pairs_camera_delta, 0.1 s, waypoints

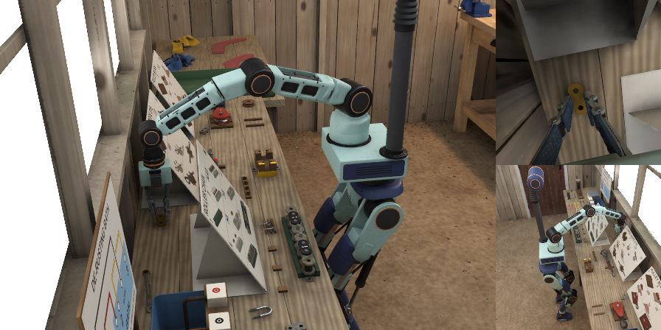R -275 157 1843, 4 89 45, 98 -12 15, 24. Base. Camera 1007, -3 -89 -46

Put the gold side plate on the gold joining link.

position x=+5 y=-60 z=-25 rotation rx=+0.0 ry=-0.4 rz=-0.2 grip=-9 | base forward=+0 left=+0 turn_left=+0.0
